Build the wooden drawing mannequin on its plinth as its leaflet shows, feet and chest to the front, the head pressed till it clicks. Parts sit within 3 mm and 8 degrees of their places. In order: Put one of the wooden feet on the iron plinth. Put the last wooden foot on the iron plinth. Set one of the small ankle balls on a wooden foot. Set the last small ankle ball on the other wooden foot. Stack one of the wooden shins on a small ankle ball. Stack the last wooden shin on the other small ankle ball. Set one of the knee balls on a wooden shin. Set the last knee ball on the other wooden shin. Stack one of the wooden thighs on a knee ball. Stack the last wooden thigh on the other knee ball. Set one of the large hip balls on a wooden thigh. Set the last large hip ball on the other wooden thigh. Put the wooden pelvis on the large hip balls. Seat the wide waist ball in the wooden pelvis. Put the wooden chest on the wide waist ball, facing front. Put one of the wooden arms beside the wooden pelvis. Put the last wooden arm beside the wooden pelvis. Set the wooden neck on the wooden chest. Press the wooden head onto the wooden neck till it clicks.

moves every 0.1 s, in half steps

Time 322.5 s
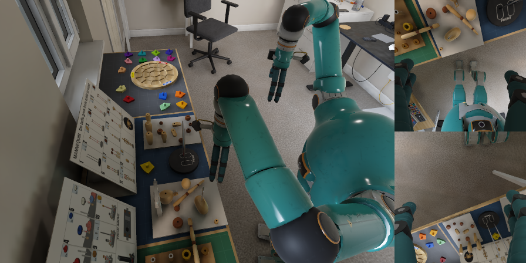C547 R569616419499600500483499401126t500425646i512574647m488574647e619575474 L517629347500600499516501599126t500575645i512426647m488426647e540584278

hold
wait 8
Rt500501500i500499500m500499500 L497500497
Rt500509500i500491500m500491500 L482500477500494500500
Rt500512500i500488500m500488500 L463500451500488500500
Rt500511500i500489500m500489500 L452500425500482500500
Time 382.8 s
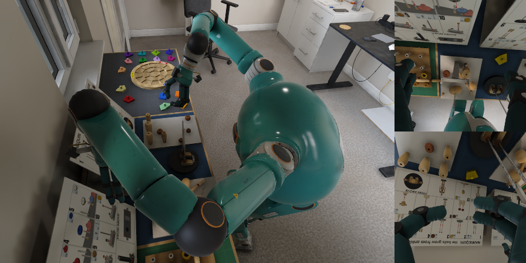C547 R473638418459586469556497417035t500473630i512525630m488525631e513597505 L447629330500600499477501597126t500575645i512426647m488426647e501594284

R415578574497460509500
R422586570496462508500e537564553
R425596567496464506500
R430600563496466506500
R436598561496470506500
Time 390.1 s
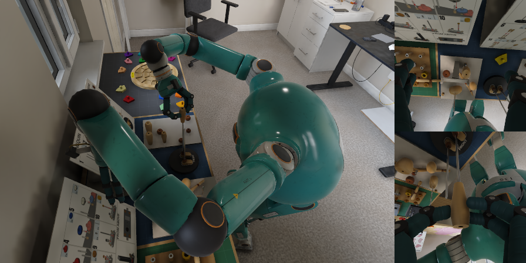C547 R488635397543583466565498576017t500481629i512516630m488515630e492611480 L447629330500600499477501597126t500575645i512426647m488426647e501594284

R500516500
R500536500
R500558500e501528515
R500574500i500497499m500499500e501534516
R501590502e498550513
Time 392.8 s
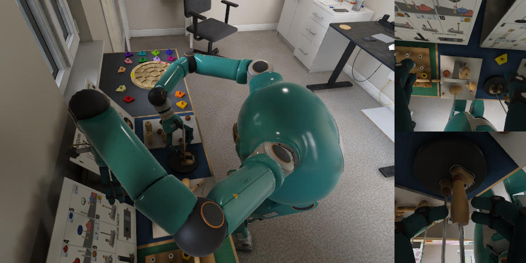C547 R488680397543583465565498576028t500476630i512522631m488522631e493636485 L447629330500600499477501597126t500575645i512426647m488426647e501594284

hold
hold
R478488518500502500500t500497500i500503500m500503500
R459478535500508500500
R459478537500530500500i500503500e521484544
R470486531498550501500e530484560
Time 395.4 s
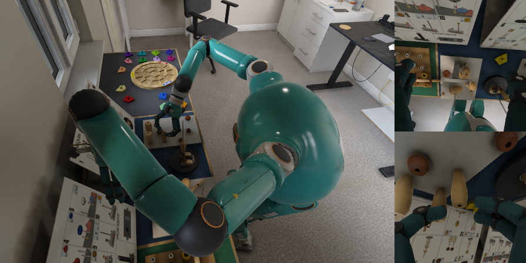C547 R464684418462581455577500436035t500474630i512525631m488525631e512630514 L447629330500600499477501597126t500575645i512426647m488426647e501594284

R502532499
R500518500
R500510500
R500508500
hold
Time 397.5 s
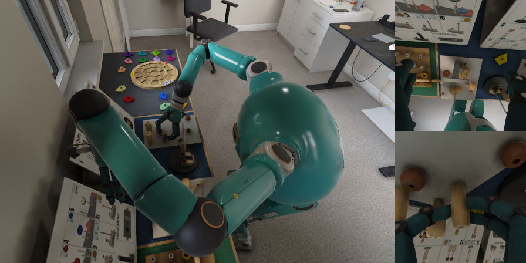C547 R464690418462581455577500436018t500480629i512516630m488516631e512633514 L447629330500600499477501597126t500575645i512426647m488426647e501594284

hold
R500494500
R500484500
R498474501m500498499e501478502
R500462500e500470500
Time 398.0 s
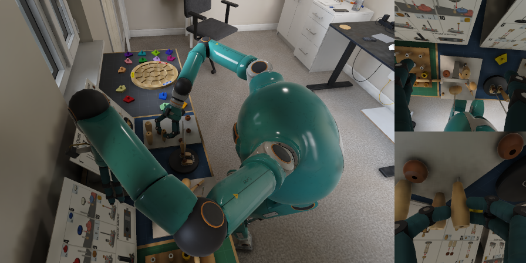C547 R464686418462581455577500436018t500480629i512515630m488516631e512631514 L447629330500600499477501597126t500575645i512426647m488426647e501594284

R502436499500506500500
R503408497500516500500
R506392492499538498500
R510388486501558497500
R514392479499568498500m500497498e456426437
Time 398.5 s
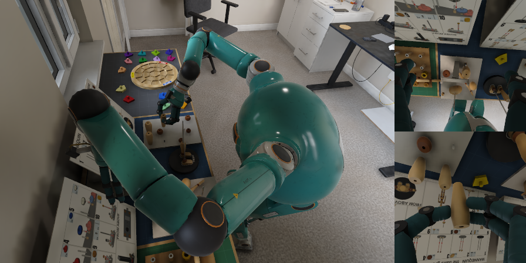C547 R466658416450581469551499414018t500480629i512515630m488516631e509617509 L447629330500600499477501597126t500575645i512426647m488426647e501594284

R517402473499570498500e453416414
R521410468499570498500
R525418462498570501500
R532424451498570501500e474414372
R542432442498570501500e498398360
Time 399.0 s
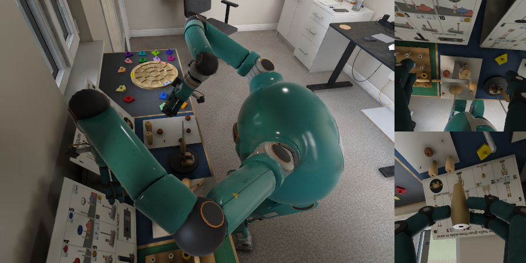C547 R474635406442581504487496401018t500480629i512515630m488515630e498594481 L447629330500600499477501597126t500575645i512426647m488426647e501594284

R550444429498566501500e511408355
R557460422498560501500e516438356
R551484431498542501500e515468386
R540500449498520501500
R521502474500508500500
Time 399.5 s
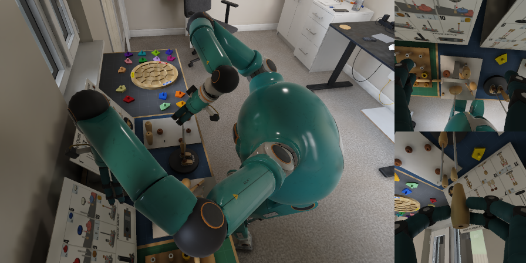C547 R487628389448581526450495414018t500480629i512515630m488515630e502579448 L447629330500600499477501597126t500575645i512426647m488426647e501594284

R506502492500502500500
hold
hold
R504506501494498494500
R508514499491498486500
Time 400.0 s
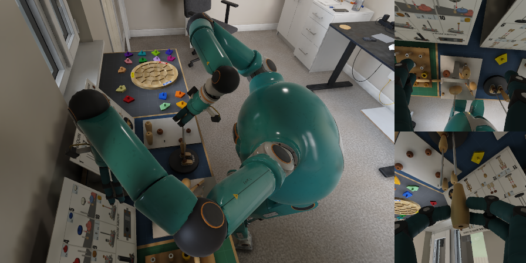C547 R488629388451584523450494414018t500480629i512515630m488515630e502579447 L447629330500600499477501597126t500575645i512426647m488426647e501594284

R506518500491500486500
R504518499495500491500
R504514499
R502512499499500498500
R500512500
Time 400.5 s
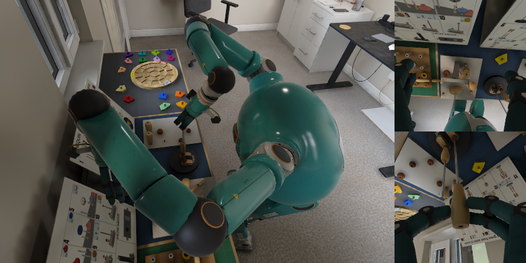C547 R489634388456587521450495414018t500480629i512515630m488515630e500583449 L447629330500600499477501597126t500575645i512426647m488426647e501594284

R500512500
R500508500
hold
hold
hold
R500516500
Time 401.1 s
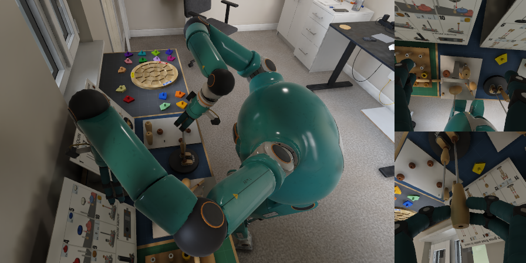C547 R489635388456587520450495414018t500480629i512515630m488515630e499583449 L447629330500600499477501597126t500575645i512426647m488426647e501594284

R500534500
R500556500
R500574500
R503590501
R503602501e479546488
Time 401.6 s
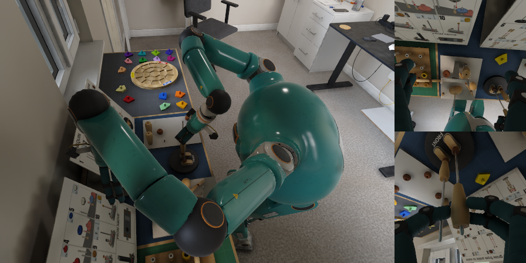C547 R489655388456587521449495414018t500481629i512515630m488515630e495592447 L447629330500600499477501597126t500575645i512426647m488426647e501594284

R500606500i500497499m500499500
R502604499
R503584501
R503560501
R503536501
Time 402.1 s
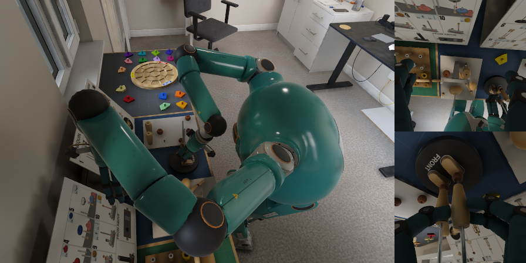C547 R489678388455587521449495414018t500481629i512515631m488516631e490605442 L447629330500600499477501597126t500575645i512426647m488426647e501594284

R501520502
R500512500
R502506499
hold
R501500502
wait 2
Rt500501500i500498499
Rt500499500i500499500m500499500
Rt500498500i500502500m500502500
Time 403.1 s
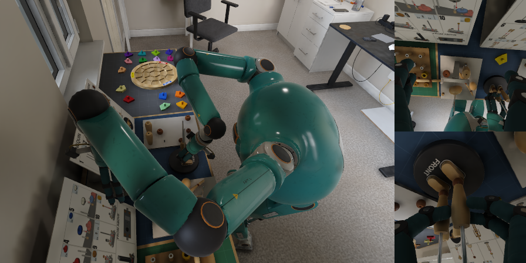C547 R489681388456587521449495414018t500481629i512516631m488516631e490608442 L447629330500600499477501597126t500575645i512426647m488426647e501594284

R500500500t500497500i500503500m500503500
Rt500496500i500505500m500504500
Ri500506500m500505500
hold
hold
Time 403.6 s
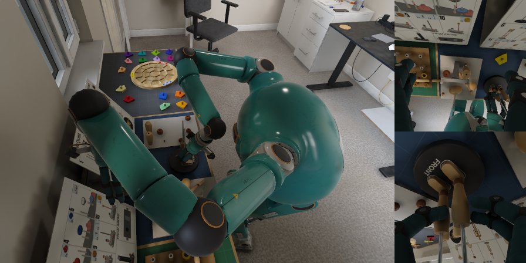C547 R489681388456587521449495414028t500476629i512522631m488521631e490608442 L447629330500600499477501597126t500575645i512426647m488426647e501594284

hold
hold
Rt500501500
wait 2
R516472491500496500500t500499500i500501499m500502499
R532444483499490498500t500498500
R541430482499470498500i500501500e514452504
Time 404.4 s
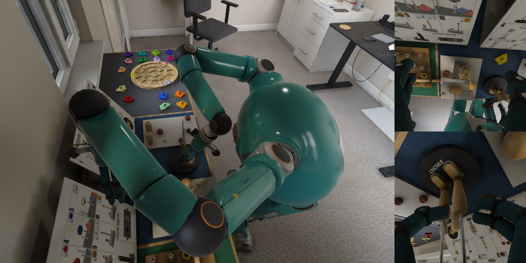C547 R494672385455587518455495411031t500475629i512523630m488524630e491604441 L447629330500600499477501597126t500575645i512426647m488426647e501594284

R540426487501448496500m500501500e514448525
R532432500501438496500
R521442514501436496500
R505466534503436495500
R488494548503436495500
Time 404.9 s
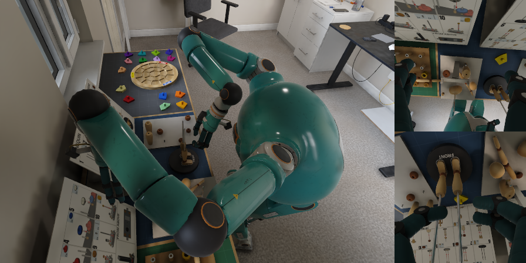C547 R499658389456589491514496401032t500475629i512524631m488524630e493596457 L447629330500600499477501597126t500575645i512426647m488426647e501594284

R480512553503434495500
R476524550503436495500
R475530546503436497500
R476532544503434497500e534546604
R476536542506434498500
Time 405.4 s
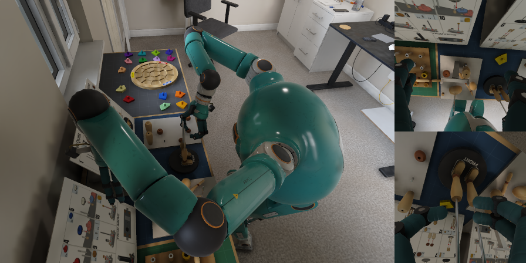C547 R493665402471591470569498428032t500475629i512524631m488524630e498609491 L447629330500600499477501597126t500575645i512426647m488426647e501594284

R476538542504436499500
R476542544504436499500
R475546544504434501500
R475552546504434501500
R478556547504438501500
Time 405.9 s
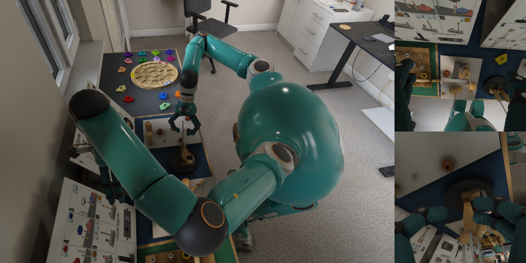C547 R486679415493592463598499480032t500475629i512524631m488524630e507621508 L447629330500600499477501597126t500575645i512426647m488426647e501594284

R482558546503452501500
R487552538501470502500
R493530523501486502500
hold
R500500500
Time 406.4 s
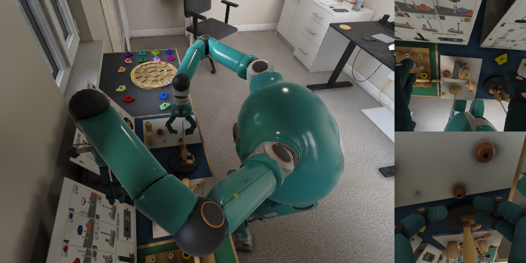C547 R484688422500593463600500500032t500475629i512524631m488524630e511627512 L447629330500600499477501597126t500575645i512426647m488426647e501594284

hold
hold
hold
R499514496e493500492
R497528492
R497534492
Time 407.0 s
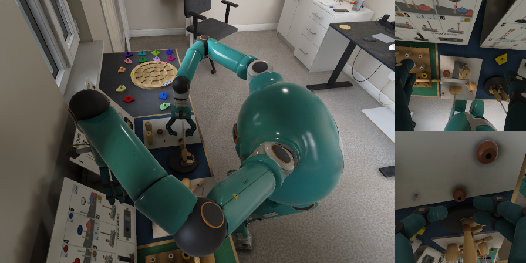C547 R484691421500593463600500500032t500475629i512524631m488524630e510628511 L447629330500600499477501597126t500575645i512426647m488426647e501594284

R498538494
R498528494
R499516496
R499510498
R500506500
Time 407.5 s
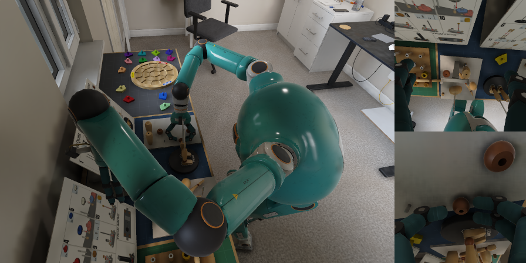C547 R483697419500593463600500500032t500475629i512524631m488524630e509632510 L447629330500600499477501597126t500575645i512426647m488426647e501594284

hold
R500502500
hold
hold
Rt500505500i500496500m500496500
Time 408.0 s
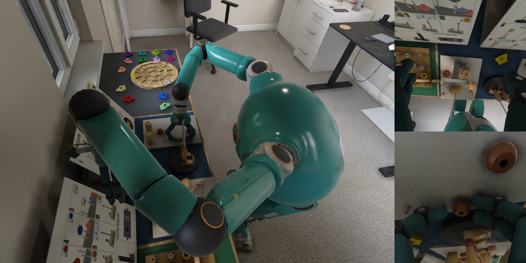C547 R483698419500593463600500500032t500475629i512524631m488524630e509632510 L447629330500600499477501597126t500575645i512426647m488426647e501594284

Ri500495500
Rt500505500i500495500m500495500
Rt500503500i500495500m500495500
Ri500495500m500496500
Rt500502500i500495500m500495500
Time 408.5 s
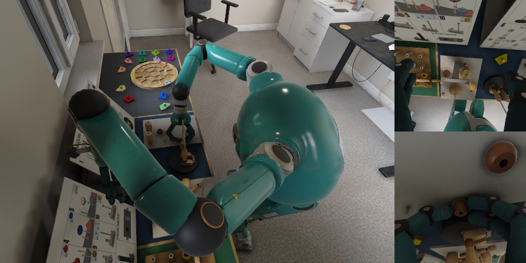C547 R483698419500593463600500500019t500481629i512516631m488517630e509632510 L447629330500600499477501597126t500575645i512426647m488426647e501594284

Rt500503500i500495500m500495500
Rt500504500i500495500
Rt500501500i500495500m500495500
Rt500501499i500499499m500499499
Rt500502498i500498498m500499499
Ri500499498
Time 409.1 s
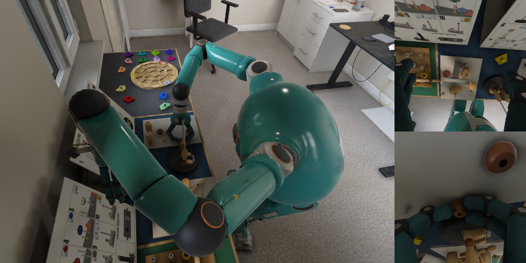C547 R483698419500593463600500500015t500482630i512513631m488514631e509632510 L447629330500600499477501597126t500575645i512426647m488426647e501594284

hold
hold
R500488500
R502472499500498500500
R501444497500494500500
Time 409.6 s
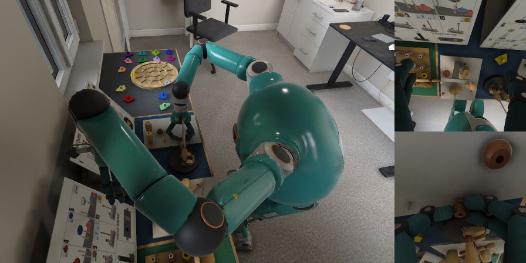C547 R484695419500593463600500500015t500482629i512514631m488515631e509631510 L447629330500600499477501597126t500575645i512426647m488426647e501594284

R499416492500488500500
R501392485502468499500e484448478
R503382478502446499500e473448463
R503388472501436497500e465456451
R503394472501434497500e462462443
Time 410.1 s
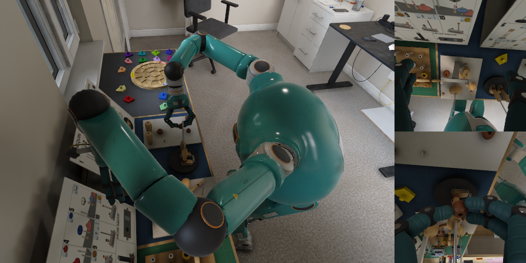C547 R485666415514593466593499537015t500482629i512514631m488515631e504618503 L447629330500600499477501597126t500575645i512426647m488426647e501594284

R502398468501434497500e462460435
R505402465501434497500e462460422 Le504496499
R508402455500440500500e465456415
R511408450500448500500e471460413
R511432450502466499500e481462424
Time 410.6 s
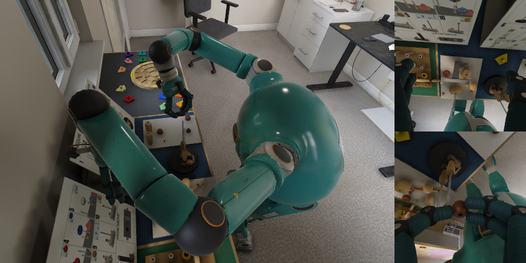C547 R487638404531593480557499582015t500482629i512514631m488515631e494607482 L447629330500600499477501597126t500575645i512426647m488426647e501593284

R511462456502484499500
R506486475500494500500
hold
hold
hold
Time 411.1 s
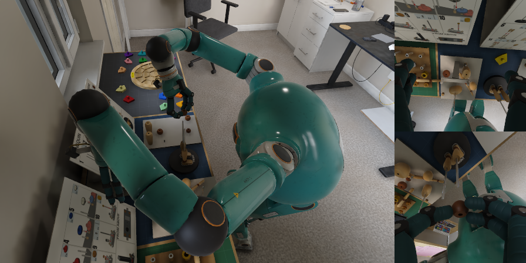C547 R489633398533593483550498587015t500482629i512514631m488515631e493603474 L447629330500600499477501597126t500575645i512426647m488426647e501593284

R497510499499502498500
R496518499497502497500
R494520500497500497500
R496518501
R498520501
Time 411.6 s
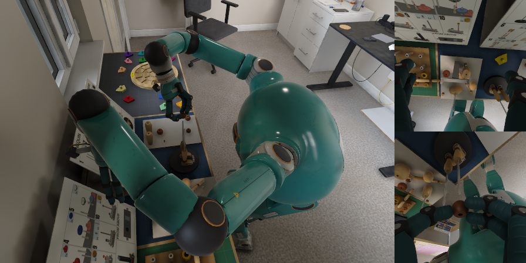C547 R488637398535592481551499586015t500482629i512514631m488515631e492607475 L447629330500600499477501597126t500575645i512426647m488426647e501593284

R500520500
R500516500
R500512500
R500512500
R500512500
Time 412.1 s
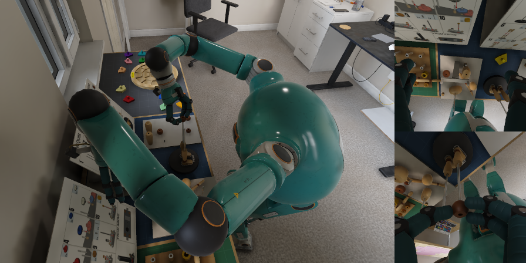C547 R488642398534592481551499586015t500482629i512514631m488515631e491609476 L447629330500600499477501597126t500575645i512426647m488426647e501593284

Rt500501500m500498499
hold
R500500500
hold
R500502500
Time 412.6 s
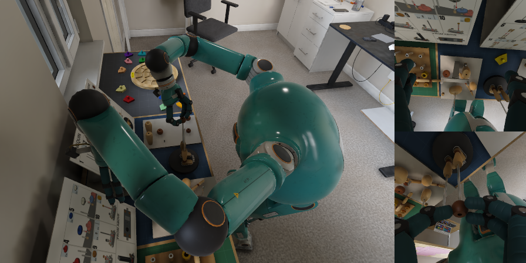C547 R488642398534592481551499586015t500482630i512514631m488514630e491610476 L447629330500600499477501597126t500575645i512426647m488426647e501593284

R500516500499500498500
R500534500e499516509
R500556500e500522513
R500574500
R502586499498500501500t500503499i500497499m500497499
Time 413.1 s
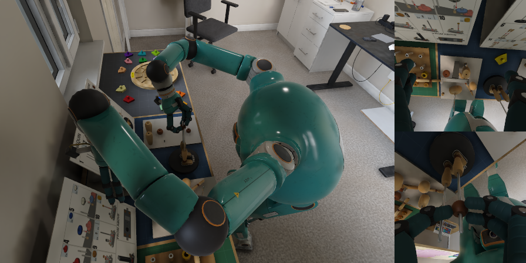C547 R488654398535592481551498586015t500482630i512514631m488514630e491616478 L447629330500600499477501597126t500575645i512426647m488426647e501593284

R502590499
R502572499e497538505
R502546499e499520503
R500526500e501508502
R500514500e500506500
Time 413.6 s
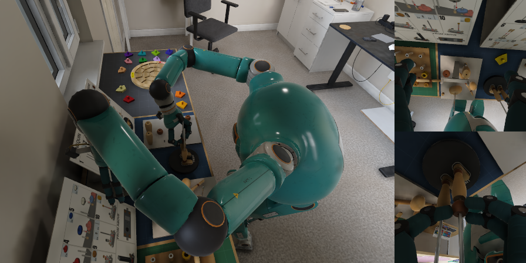C547 R488671398535592481551499586015t500482630i512514631m488514630e490625479 L447629330500600499477501597126t500575645i512426647m488426647e501593284

R500508500
hold
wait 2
Rt500502499i500498499m500498499
Rt500501500i500499500m500499500
Rt500499500i500501500m500501500
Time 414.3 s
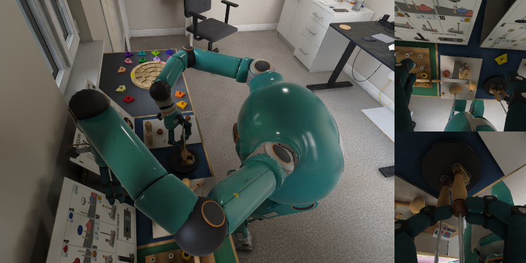C547 R488672398535592481551499586015t500482630i512514631m488514631e490626479 L447629330500600499477501597126t500575645i512426647m488426647e501593284

Rt500498500i500502500m500502500
Rt500496500i500504500m500504500
Rt500495500i500505500m500505500
Rt500497500i500506500m500505500
Rt500499500m500504500
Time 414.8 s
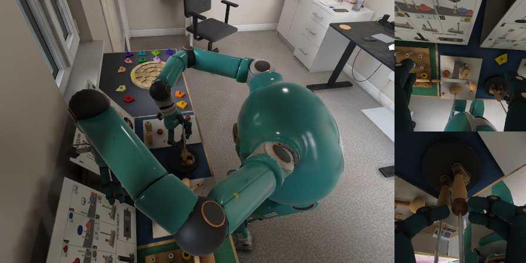C547 R488672398535592481551499586024t500477630i512519631m488519631e490625479 L447629330500600499477501597126t500575645i512426647m488426647e501593284

hold
hold
hold
hold
R484494522t500498500i500503500m500503500
R471492547500504500500
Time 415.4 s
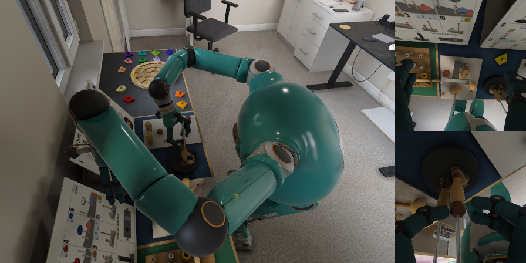C547 R485671401534592480551499586029t500477630i512522631m488522631e491625481 L447629330500600499477501597126t500575645i512426647m488426647e501593284

R483506575500522500500
R501524592501542502500t500499500i500501499e555500608
R516536592501554504500
R525542582501558502500
R530548577502556499500
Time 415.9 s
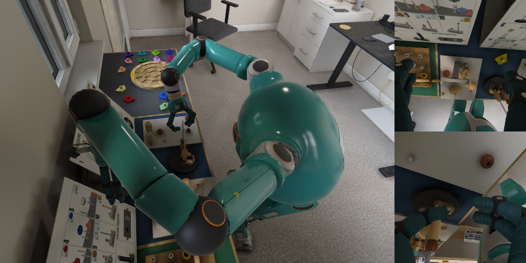C547 R488680424521592468583500555032t500475630i512524630m488524631e506627507 L447629330500600499477501597126t500575645i512426647m488426647e501593284

R530552572503552501500
R526552559501536502500
R518544542500518500500
R508526523
hold
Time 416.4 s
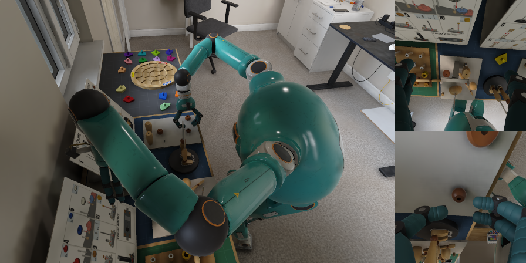C547 R492691436513593465594500534032t500475630i512524630m488524631e521629521 L447629330500600499477501597126t500575645i512426647m488426647e501593284

hold
hold
R499510498
R499520496e495504497
R501526496e495508497
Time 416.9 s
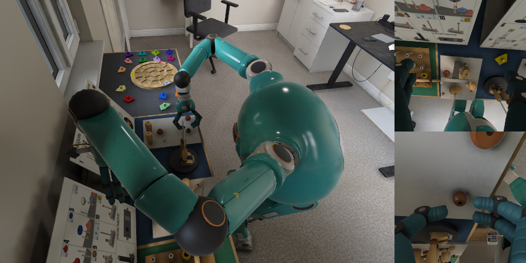C547 R492694436513593465594500535032t500475630i512524630m488524631e521629520 L447629330500600499477501597126t500575645i512426647m488426647e501593284

R501526496e495510497
R501518497
R499510498
R501506497
R502506499
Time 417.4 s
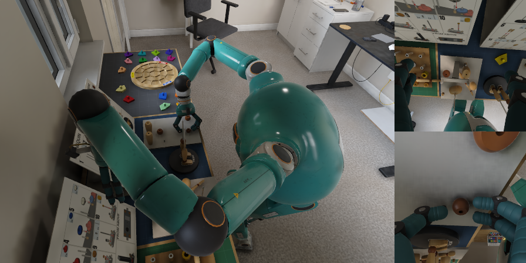C547 R492697435513593465594500535032t500475630i512524630m488524631e520631520 L447629330500600499477501597126t500575645i512426647m488426647e501593284

R500504500
hold
R500500500
hold
Rt500505500i500496500m500496500
Rt500506500i500495500m500495500
Rm500495500
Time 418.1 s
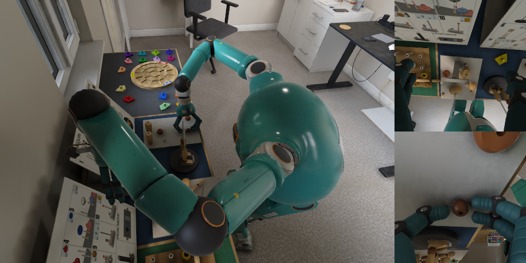C547 R492698435513593465594500535026t500479630i512521630m488521631e520632520 L447629330500600499477501597126t500575645i512426647m488426647e501593284

Ri500495500m500495500
Rt500502500i500495500m500495500
Rt500502500i500495500m500495500
Rt500503500i500495500m500495500
Rt500499500i500500501m500495500
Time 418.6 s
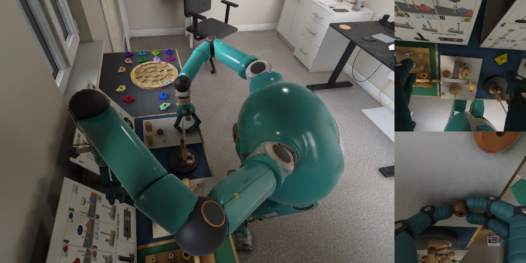C547 R492698435513593466594500535016t500482630i512516631m488514631e520632520 L447629330500600499477501597126t500575645i512426647m488426647e501593284

Rm500495500
Rt500501499i500498499m500499499
Rt500503499
Rt500504499i500497499m500500499
hold
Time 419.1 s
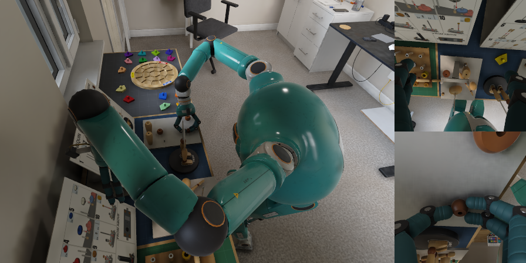C547 R492698435513593466594500535015t500482630i512515631m488513631e520632520 L447629330500600499477501597126t500575645i512426647m488426647e501593284

Rm500498499
hold
R500498500t500502499
R500490500
R499474498500502500500
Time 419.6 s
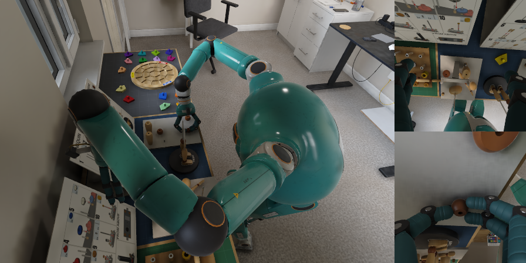C547 R492697435513593466594500535015t500483630i512515631m488513631e520631520 L447629330500600499477501597126t500575645i512426647m488426647e501593284

R500444494500508500500
R500416487500518500500
R499408479502540499500
R499414473502560499500e504446501
R499422473500568500500
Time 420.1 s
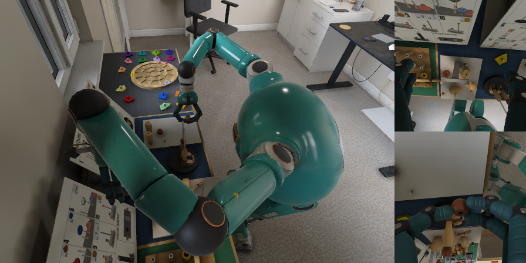C547 R492676431502593464600500506014t500483630i512515631m488513631e521620520 L447629330500600499477501597126t500575645i512426647m488426647e501593284

R499430473499570498500i500497498
R499438471499570498500
R498440469499570498500i500496498
R498442467499570498500e470450461
R497444465500570500500e465444451
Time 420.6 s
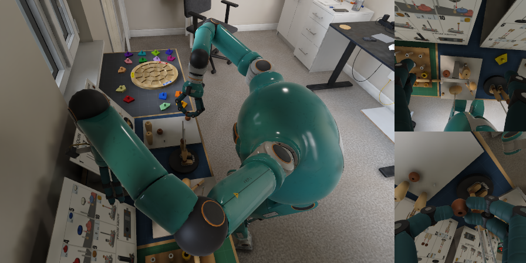C547 R491658422480593469582499443014t500482630i512515631m488513631e516608513 L447629330500600499477501597126t500575645i512426647m488426647e501593284

R497446465500570500500e462442437
R496448461499570498500e462442428
R496450457499570498500e464436417
R496452455500570500500
R494452449500570500500
